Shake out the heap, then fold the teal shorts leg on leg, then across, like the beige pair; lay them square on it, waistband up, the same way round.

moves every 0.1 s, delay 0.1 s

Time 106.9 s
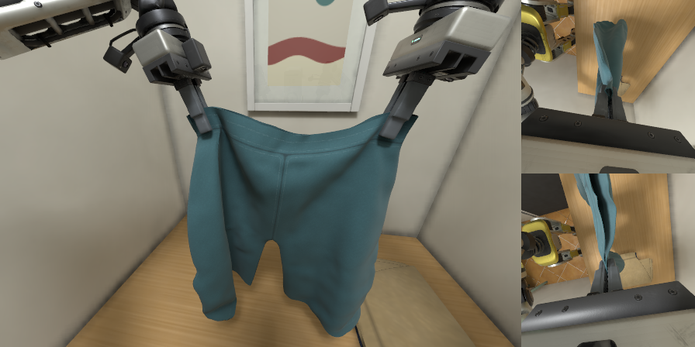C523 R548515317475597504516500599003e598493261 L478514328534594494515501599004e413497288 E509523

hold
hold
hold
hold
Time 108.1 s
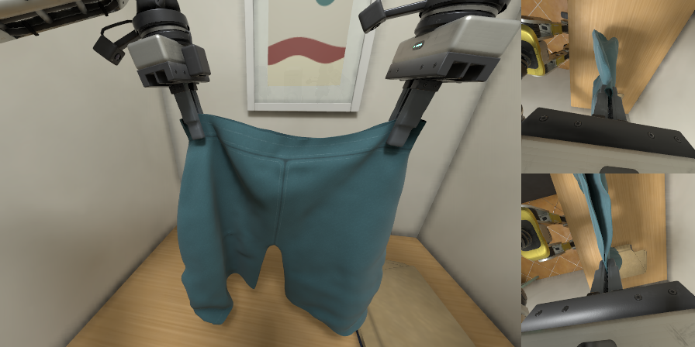C523 R550517314488599510516492598003e598491258 L474517326518598505515493599004e412495285 E509523

R505504495503500491500 L493505496506499510500
R503503496502500493500 L494503497504500508500
R503502497501500495500 L495502498503500505500
R502501498501500497500 L497501499502500503500
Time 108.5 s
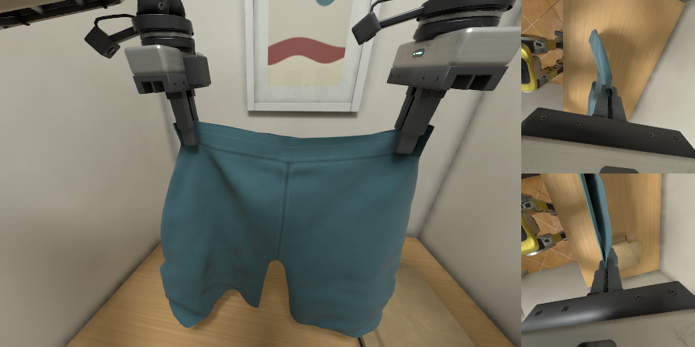C523 R552519312500599513515487598003e598490256 L471519325504599513515487598004e412492283 E509523

hold
hold
hold
hold
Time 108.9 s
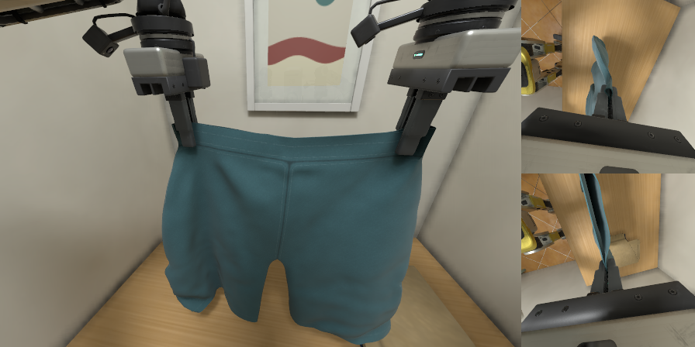C523 R552519312502599514515486598003e598489256 L471519325502599514516486598004e412492283 E509523

R500500500
hold
hold
hold
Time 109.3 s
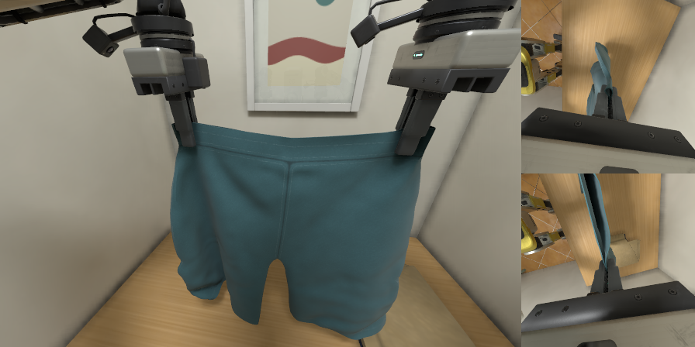C523 R552519312502599514515486598003e598490256 L471519325502599514516486598004e412492283 E509523

hold
hold
hold
hold
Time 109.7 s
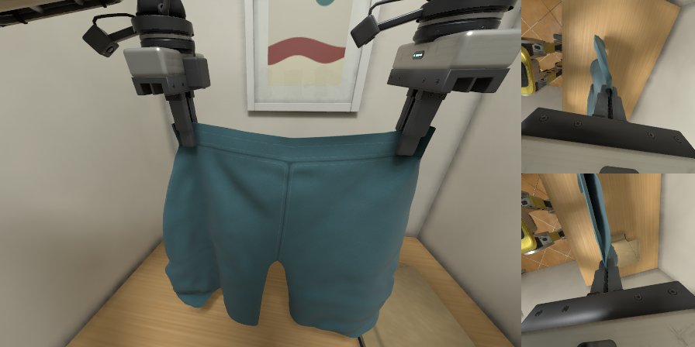C523 R552519312502599514515486598003e598490256 L471519325502599514516486598004e412492283 E509523

hold
hold
hold
hold
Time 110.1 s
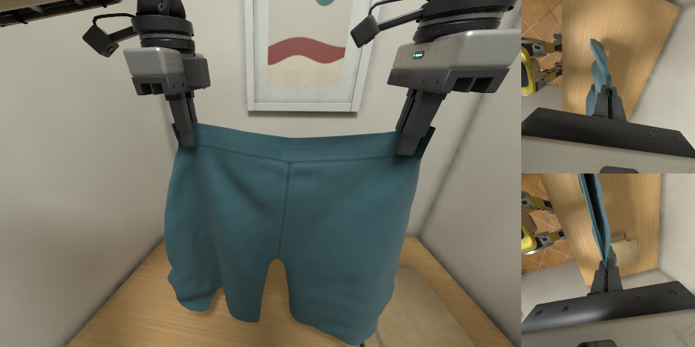C523 R552519312502599514515486598003e598490256 L471519325502599514516486598004e412492283 E509523

hold
hold
hold
hold
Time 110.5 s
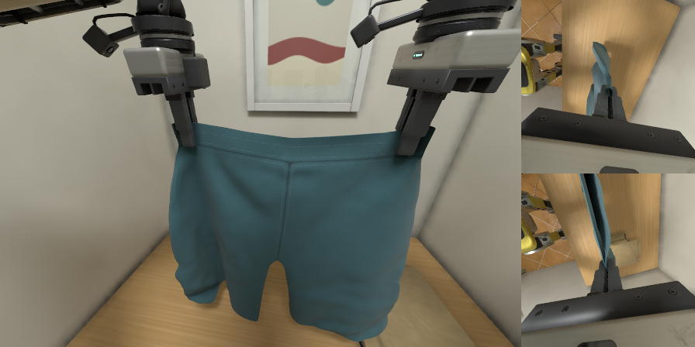C523 R552519312502599514515486598003e598490256 L471519325502599514516486598004e412492283 E509523

hold
hold
hold
hold
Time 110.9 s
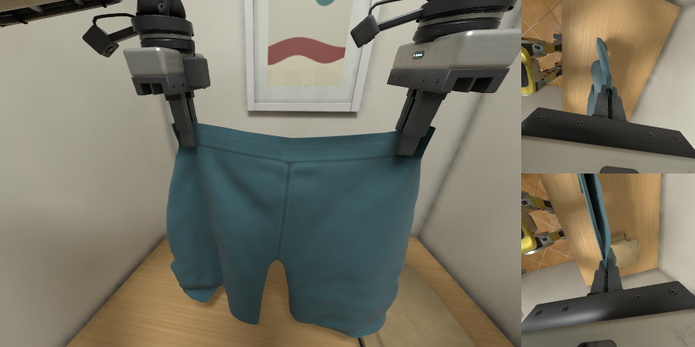C523 R552519312502599514515486598003e598490256 L471519325502599514516486598004e412492283 E509523

hold
hold
hold
hold
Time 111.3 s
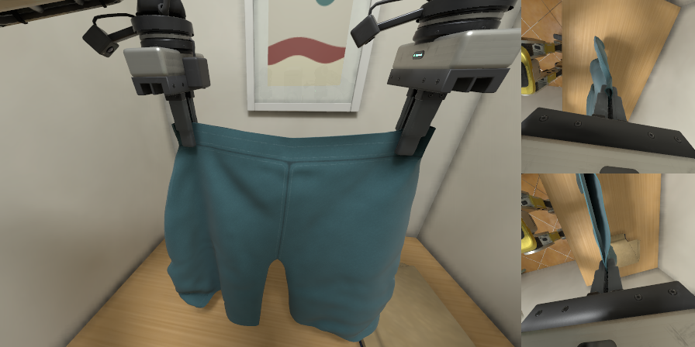C523 R552519312502599514515486598003e598490256 L471519325502599514516486598004e412492283 E509523

hold
hold
hold
hold
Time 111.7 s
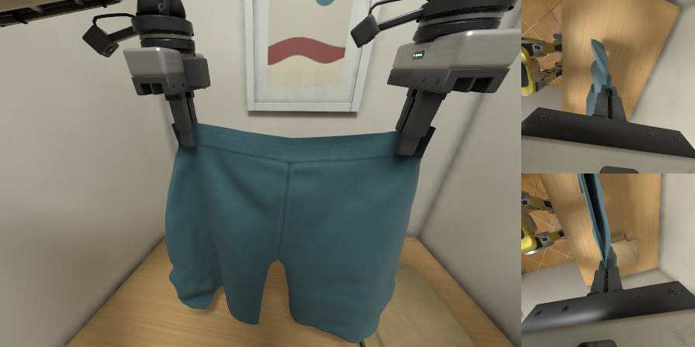C523 R552519312502599514515486598003e598490256 L471519325502599514516486598004e412492283 E509523

hold
hold
hold
hold
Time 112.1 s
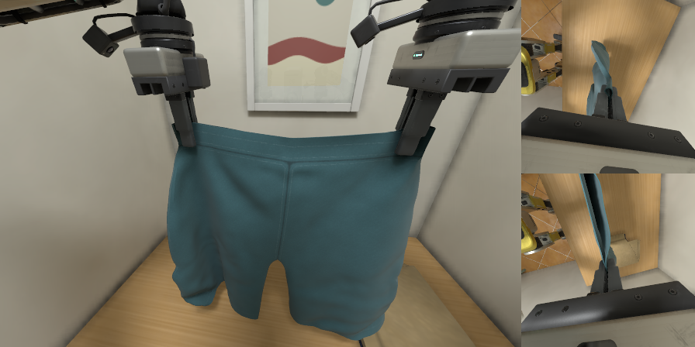C523 R552519312502599514515486598003e598490256 L471519325502599514516486598004e412492283 E509523

hold
hold
hold
hold
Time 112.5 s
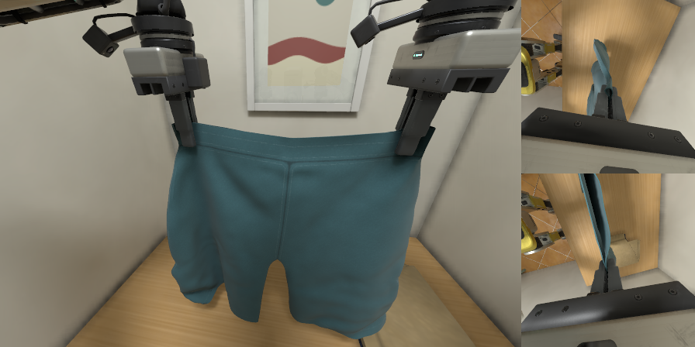C523 R552519312502599514515486598003e598490256 L471519325502599514516486598004e412492283 E509523

hold
hold
hold
hold
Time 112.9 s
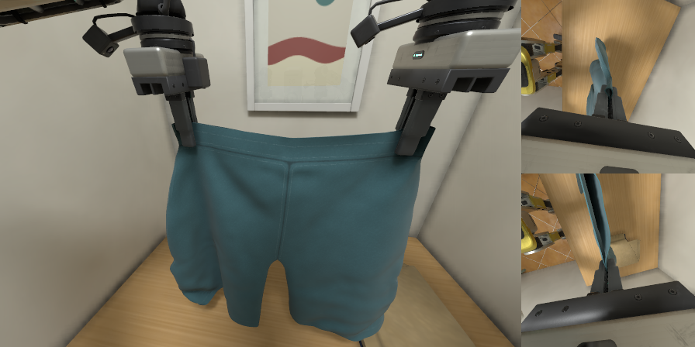C523 R552519312502599514515486598003e598490256 L471519325502599514516486598004e412492283 E509523

hold
hold
hold
hold
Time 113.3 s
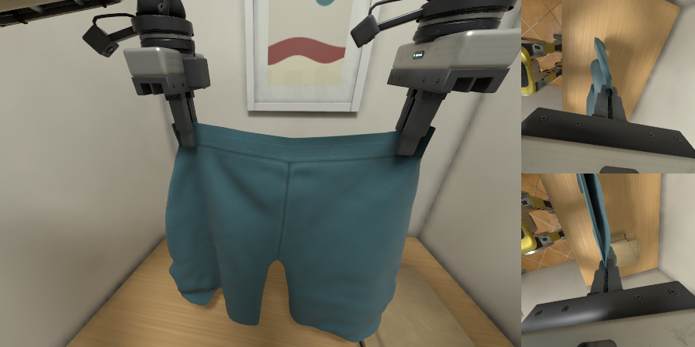C523 R552519312502599514515486598003e598490256 L471519325502599514516486598004e412492283 E509523

hold
hold
hold
R501478505 L501478505
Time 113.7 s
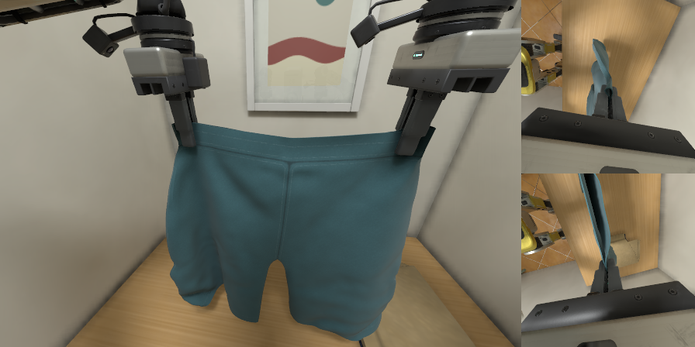C523 R552519312502599514515486598003e598490256 L471519325502599514516486598004e412492283 E509523

R501457510 L502458510e524483497
R501458511 L502458510e527479493
R501474508e479487500 L501473508e520486494
R499507496e501494488 L500507496e494500495
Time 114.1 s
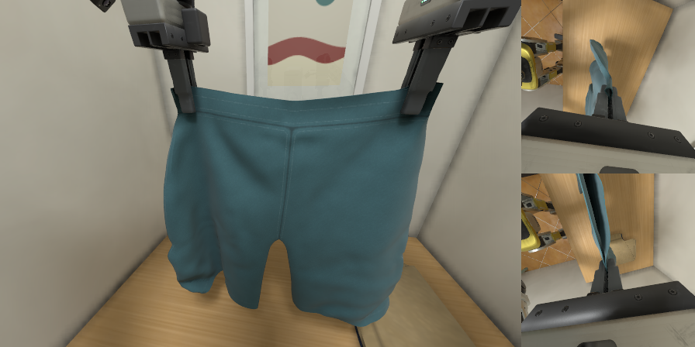C523 R552505316501599513515487598003e591486258 L472505328502599514516486598004e420486282 E509523

R497540483e524505483 L497540483e470512495
R497541481 L497541482e471513495
R500499498 L500499499e499500499
R503460515 L503460515e526488503
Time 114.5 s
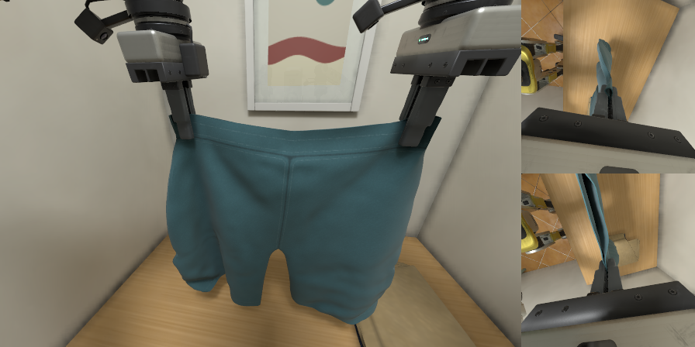C523 R551516311502599514514486598003e596486253 L471516324502599514516486598004e414488280 E509523

R503457518 L503457517e531487504
R500498501 L500498501e501500500
R498538485 L497538485e472512496
R498544481 L497544481
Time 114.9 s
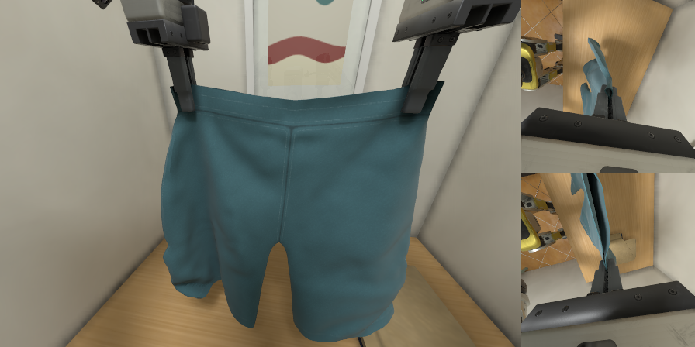C523 R552508314502599514515486598003e589483255 L471508327502599514516486598004e420485280 E509523

R500504497 L500504497
R502464514 L502463515
R503455519 L503454518
R500493503 L500493503
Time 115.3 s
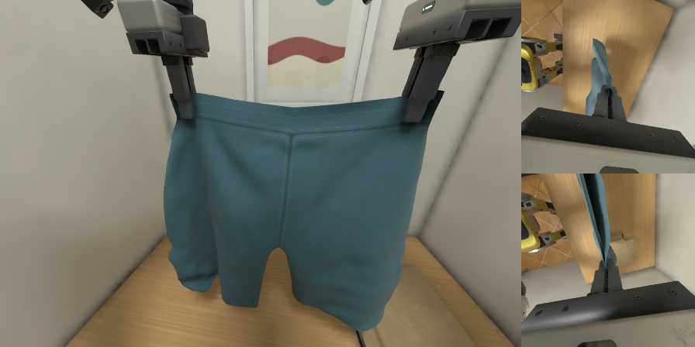C523 R552506315501599514515486598003e592484255 L472505327502599514516486598004e418486281 E509523

R498535486e522506488 L498535486e474509495
R497549479 L496550480e466513493
R498528488 L498528489
R501503501 L500503501
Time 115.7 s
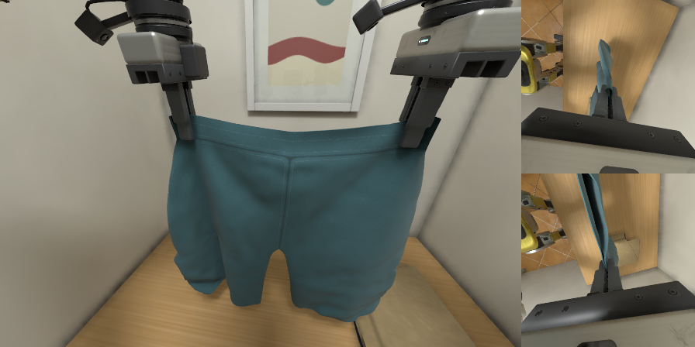C523 R551518310502599514514486598003e596486253 L471518323502599514516486598004e413489280 E509523

R502492506 L501493506
R501492505 L501492504
R500495502
hold
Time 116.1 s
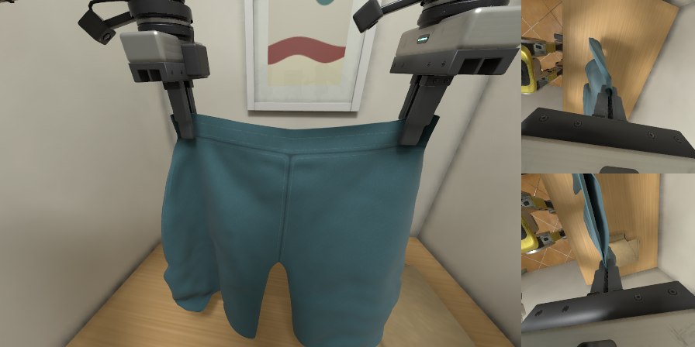C523 R552515312502599514515486598003e595486253 L471515325502599514516486598004e414489280 E509523

hold
hold
L500499500
hold
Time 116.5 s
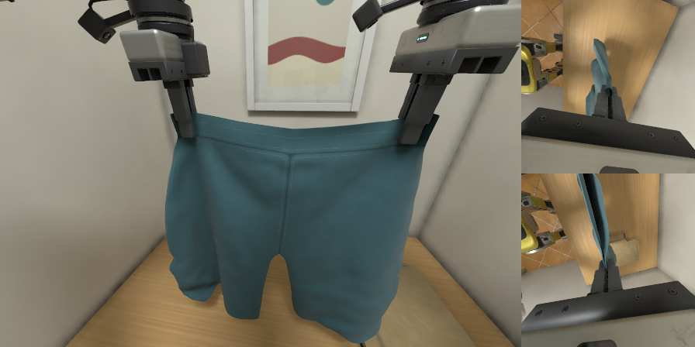C523 R552515312502599514515486598003e595486253 L471515325502599514516486598004e414488280 E509523

hold
hold
hold
hold
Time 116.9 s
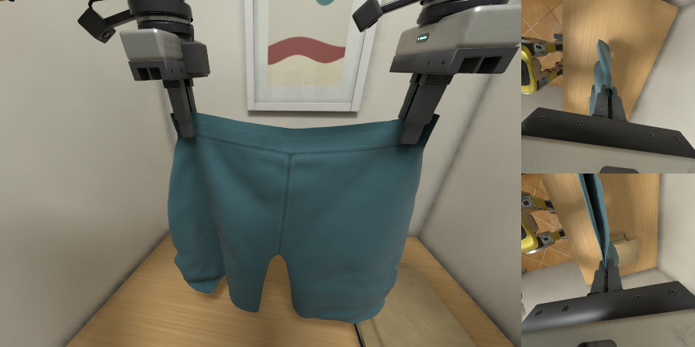C523 R552515312502599514515486598003e595486253 L471515325502599514516486598004e414488280 E509523

hold
E499502
E493519
E485545
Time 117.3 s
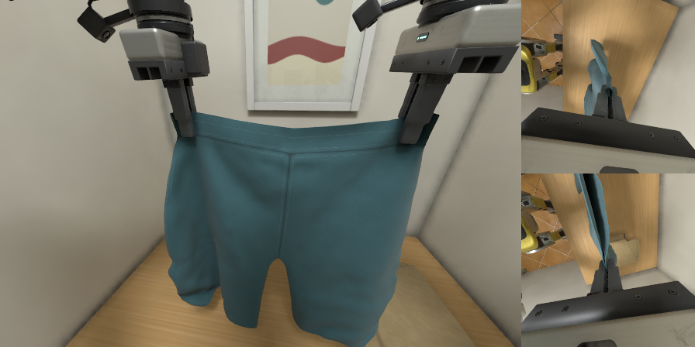C523 R552515312502599514514486598003e595486254 L471515325502599514516486598004e414488280 E509523

E479564
E479564
E485543
hold
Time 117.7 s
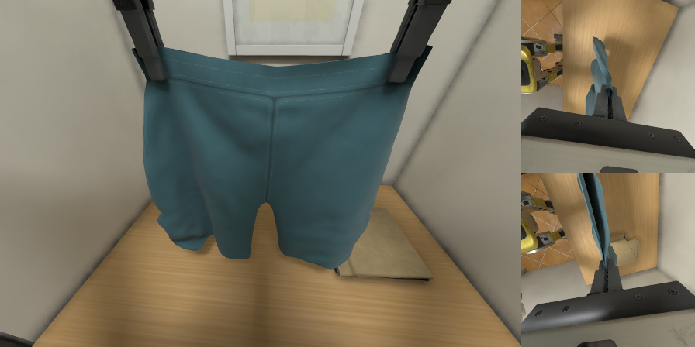C538 R544510317501599514506486599003e593480262 L463510323501599514507486599004e410483274 E504537

hold
hold
hold
hold
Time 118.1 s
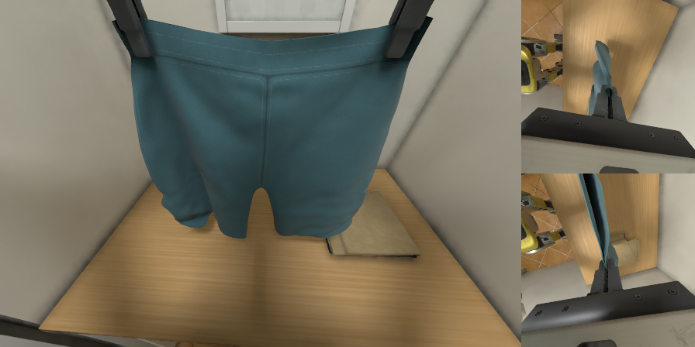C540 R543509318500599514504486599003e592479265 L461509322501599514506486599004e409482273 E503540

hold
hold
hold
hold
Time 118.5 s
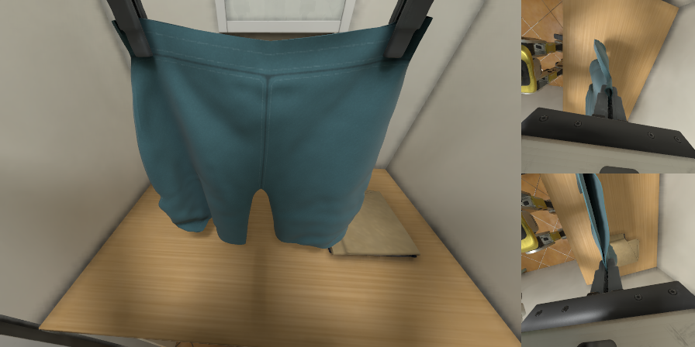C540 R543509318500599514504486599003e592479265 L461509322501599514506486599004e409482272 E503540

hold
hold
hold
hold
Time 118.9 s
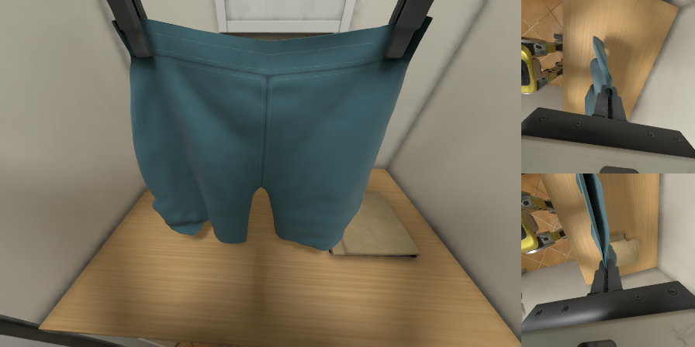C540 R543509318500599514504486599003e592479265 L461509322501599514505486599004e409482272 E503540

hold
hold
hold
hold
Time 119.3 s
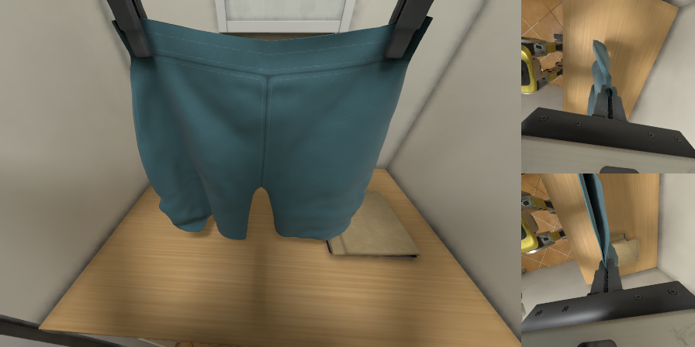C540 R543509318500599514504486599003e592479265 L461509322501599514505486599004e409482272 E503540

hold
hold
hold
hold
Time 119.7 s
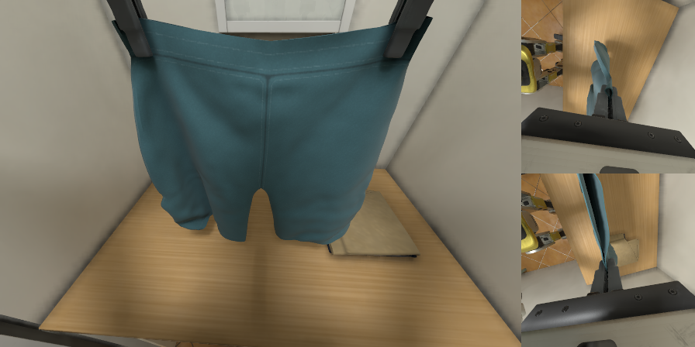C540 R543509318500599514504486599003e592479265 L461509322501599514505486599004e409482272 E503540

hold
hold
hold
hold
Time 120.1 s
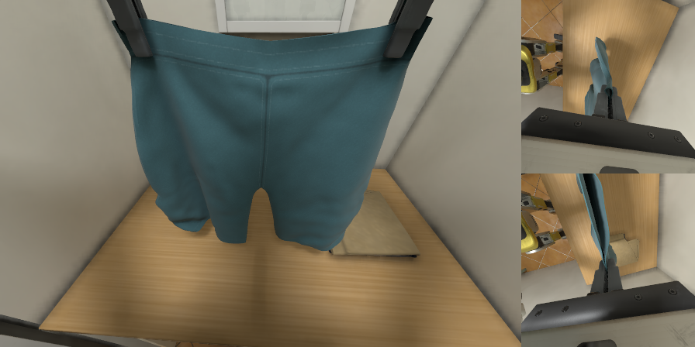C540 R543509318500599514504486599003e592479265 L461509322501599514505486599004e409482272 E503540

hold
hold
hold
hold
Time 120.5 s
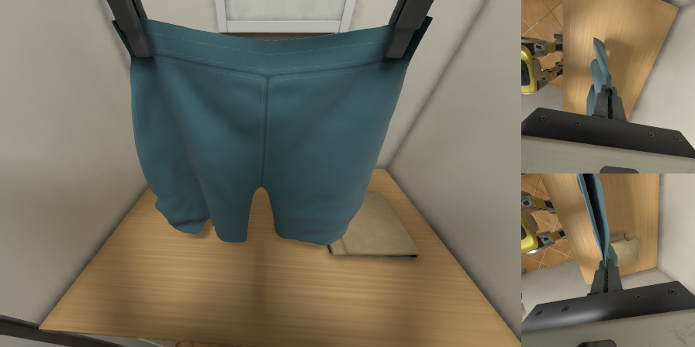C540 R543509318500599514504486599003e592479265 L461509322501599514506486599004e409482272 E503540

hold
hold
hold
hold
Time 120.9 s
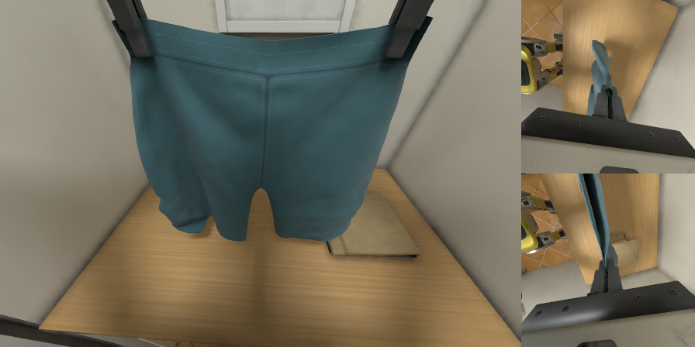C540 R543509318500599514504486599003e592479265 L461509322501599514506486599004e409482272 E503540

hold
hold
hold
hold
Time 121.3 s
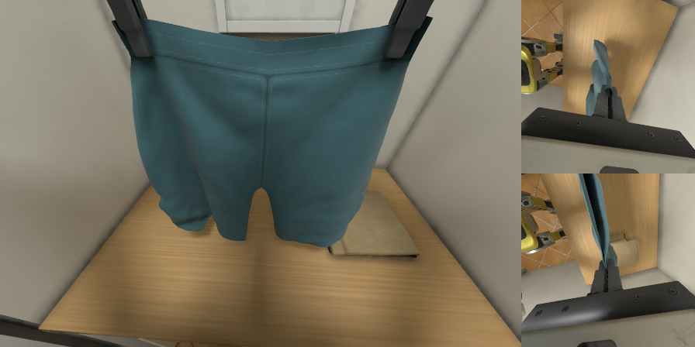C540 R543509318500599514504486599003e592479265 L461509322501599514505486599004e409482272 E503540

hold
hold
hold
hold
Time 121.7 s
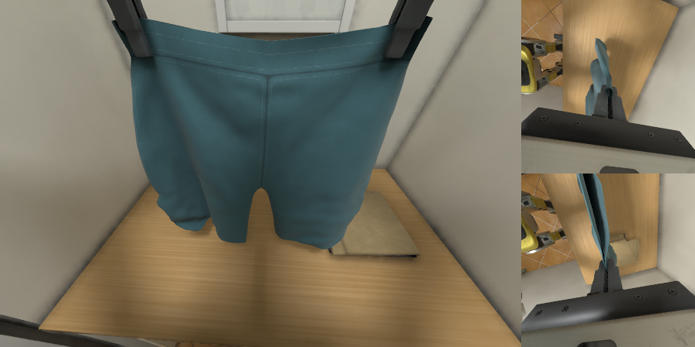C540 R543509318500599514504486599003e592479265 L461509322501599514506486599004e409482272 E503540

hold
hold
hold
hold
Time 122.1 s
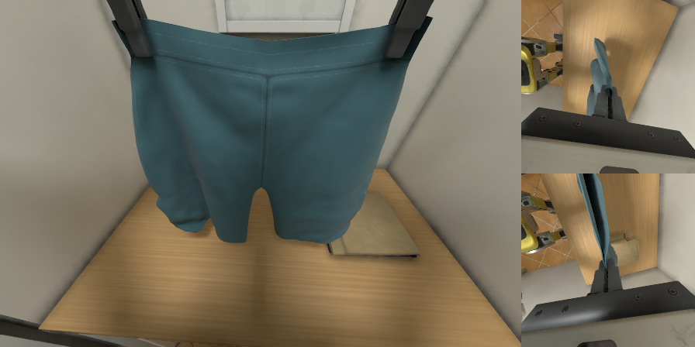C540 R543509318500599514504486599003e592479265 L461509322501599514505486599004e409482272 E503540

hold
hold
hold
hold
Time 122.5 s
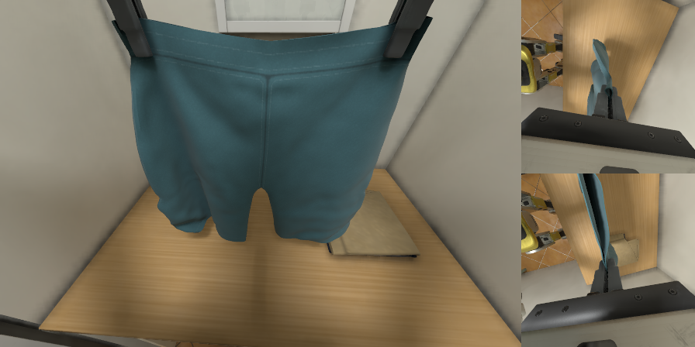C540 R543509318500599514504486599003e592479265 L461509322501599514505486599004e409482272 E503540

hold
hold
hold
hold
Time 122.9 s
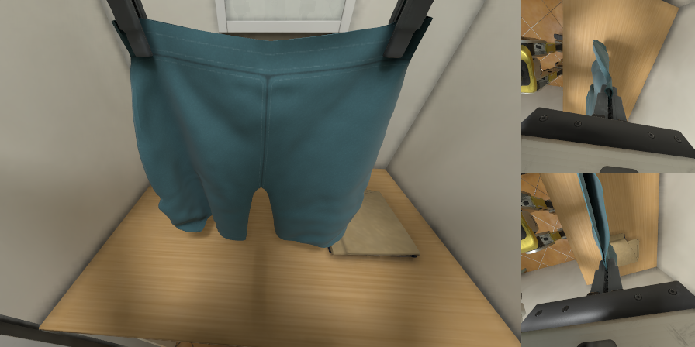C540 R543509318500599514504486599003e592479265 L461509322501599514505486599004e409482272 E503540

hold
hold
hold
hold
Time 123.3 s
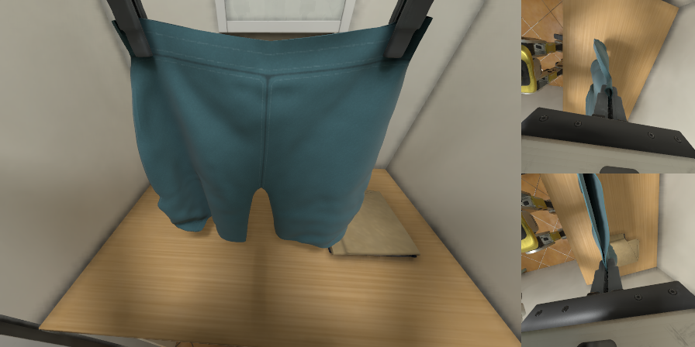C540 R543509318500599514504486599003e592479265 L461509322501599514505486599004e409482272 E503540

hold
hold
hold
hold
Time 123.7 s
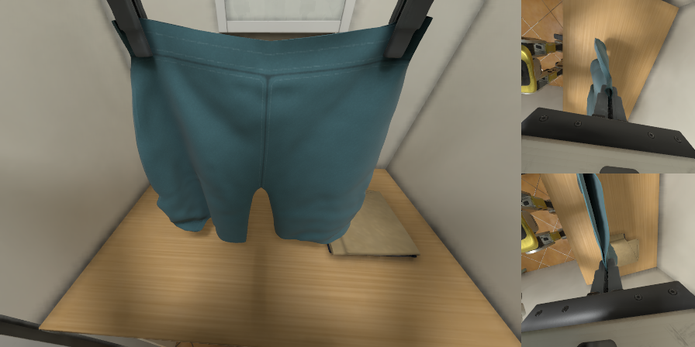C540 R543509318500599514504486599003e592479265 L461509322501599514506486599004e409482272 E503540

hold
hold
hold
hold
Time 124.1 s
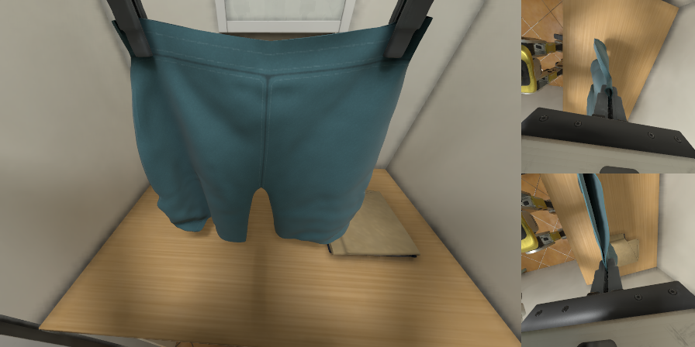C540 R543509318500599514504486599003e592479265 L461509322501599514506486599004e409482272 E503540

hold
hold
hold
hold
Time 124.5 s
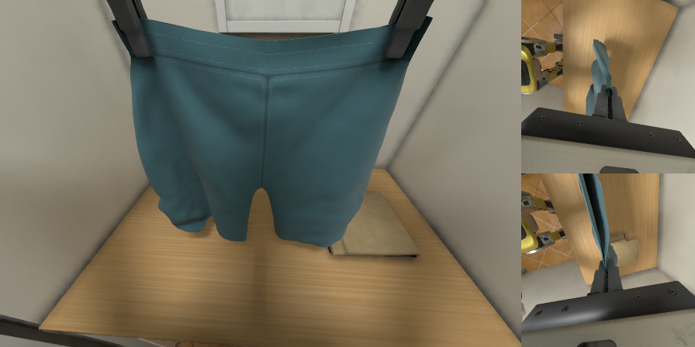C540 R543509318500599514504486599003e592479265 L461509322501599514505486599004e409482272 E503540

R498500503501499500500 L498500497500498499500
R496500506503496499500 L497500495500496499500
R493500510505493499500 L495501492500494500500
R491501513506492499500 L493501489500492500500
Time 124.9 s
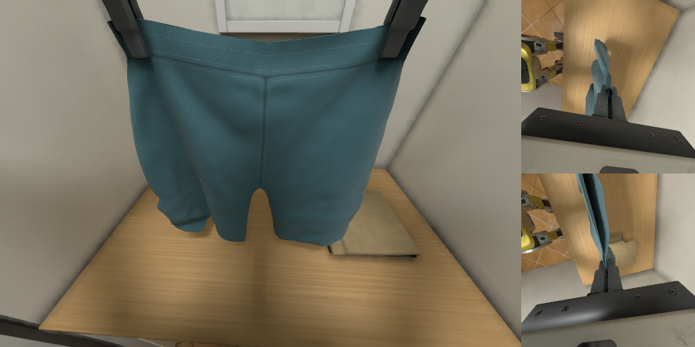C540 R542509320500599516502484599003e591479265 L461509321501599514503486599004e408482272 E503540

R490502515506491499500 L492501487500490499500
R488501516507490500500 L491501487500489499500
R486501516508489500500 L491501487501489499500
R486502516508489500500 L492501486501490499500
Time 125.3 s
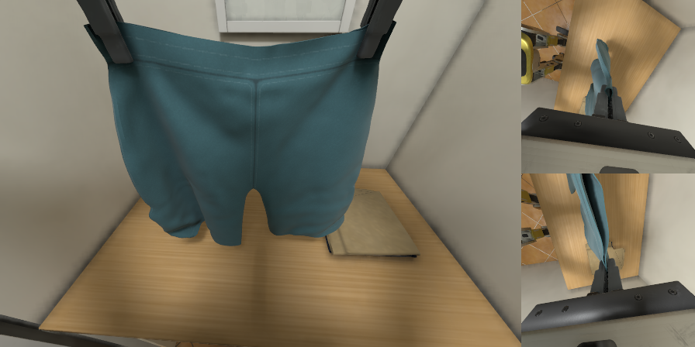C540 R537509327498597526486474596003e590480268 L457510316500599514486486598004e404482268 E503540

R486502516508490500500 L493501486500490499500
R485502516508490500500 L492501487500490499500
R485502515507490500500 L492502488500490499500
R485501515507491500500 L492502489500490499500
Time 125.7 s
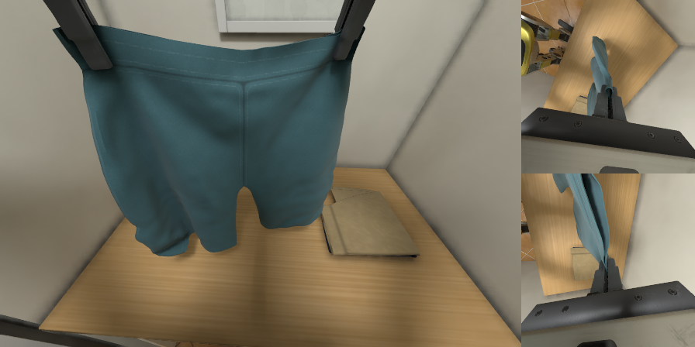C540 R530511334493593536472463589003e588481271 L453510310499599515471485595004e400483263 E503540

R484501515507491501500 L493502489500490499500e493500489
R483502514507491502500 L493501489500491499500
R483502513507491502500 L494501489500491499500
R483502513507491501500e495502505 L493502490500491499500
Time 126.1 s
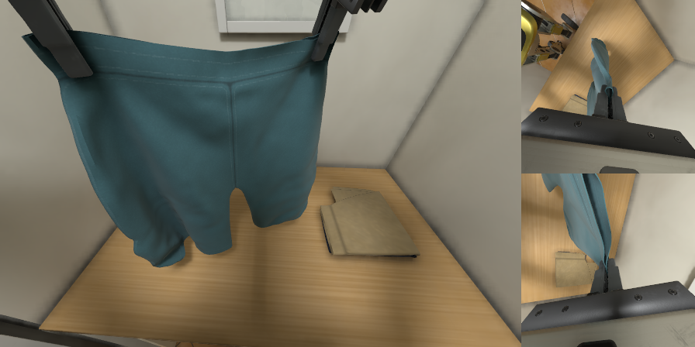C540 R523512340486589544461454580003e586483274 L450511305498599515457485589004e396484259 E503540

R482502513506492502500e495502505 L493502491501491499500
R482502512506492503500e496504506 L494501491501491499500
R482502512506492503500 L494502491500491499500
R481501512505492503500 L494502492500491499500
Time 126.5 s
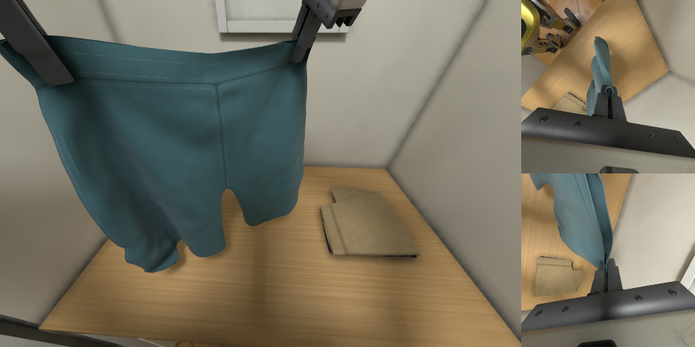C540 R516512345479585549454447571003e584484277 L448512301498599516446485583004e394485256 E503540

R480501511505493504500 L494502493501492500500e493506499
R480502511505493504500 L494502493501492500500e493507500
R479503510505492504500 L494502493501491500500
R479502510506492505500 L494501493501491500500
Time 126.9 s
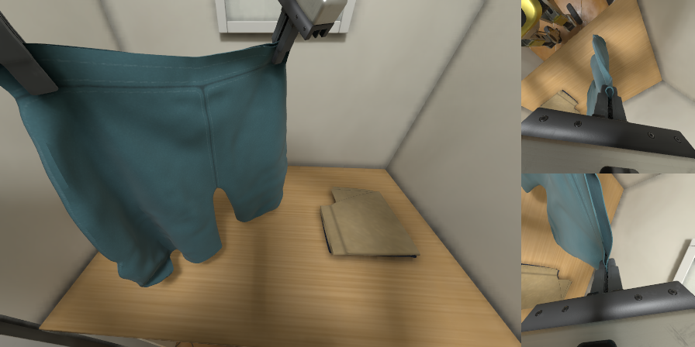C540 R506514351467579552448439560003e581487281 L445514298496599517435485574004e391488254 E503540

R478501510506493505500 L495502492502492500500
R477502510505493505500 L495502492502492501500e495506498
R476503510505492505500 L494502493502492501500e496506500
R476503510506492505500 L495502494502492501500e496505500
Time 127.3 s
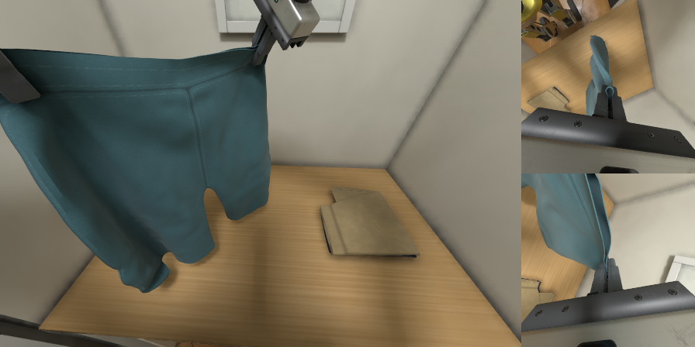C540 R497514355457573553447432551003e578490285 L443514295494598519427483566004e389490252 E503540

R476502509506493505500 L495502494502491501500e497504499
R476502509506493505500 L495502494502491501500e497504499
R475502509505493505500 L495502495502492502500e497503500
R474502508505493506500 L494502495502492502500e498503500
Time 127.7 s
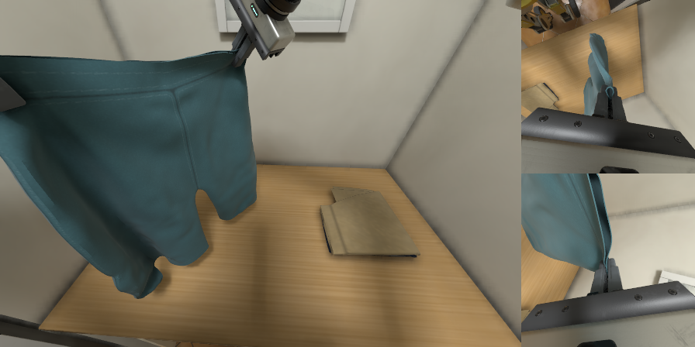C540 R485516359445564553447424537003e574495289 L440516292489597521418479554004e387492252 E503540

R474502508505493506500 L495502495502492502500
R475502508505493505500 L495502495502492502500
R475502507505493505500 L495502496502492502500
R475503507505494505500 L495502497502492502500
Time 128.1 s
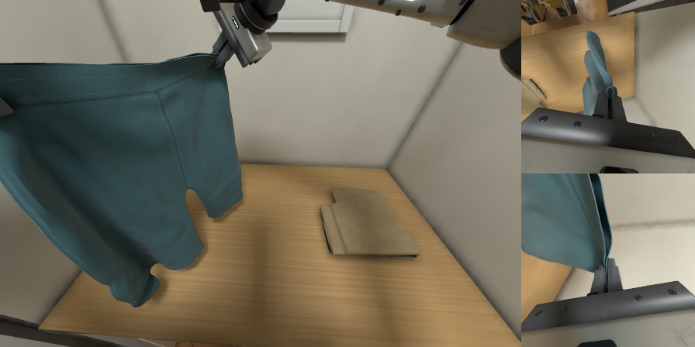C540 R473517363434556550450418526003e568500294 L438517290483596522413475543004e386492252 E503540

R475502507505494505500 L495503498502493502500
R476502506505494505500 L495503498502493502500
R476502505504495505500 L495502499502492501500
R476503505504495504500 L495502499501492501500
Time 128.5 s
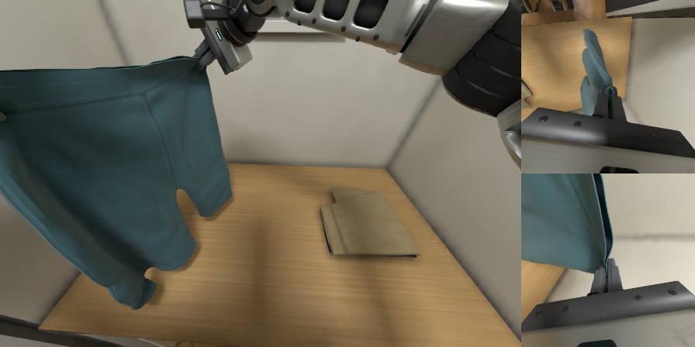C540 R464518365427549548454413517003e561506298 L436518289479595522410472533004e386492251 E503540

R476502505503495504500 L495502499501493502500
R476503505503495505500 L495502500501493502500e501496495
R475502504503495505500 L495502500501493502500e502495494
R475502503502495505500 L495502499501493502500e502496496
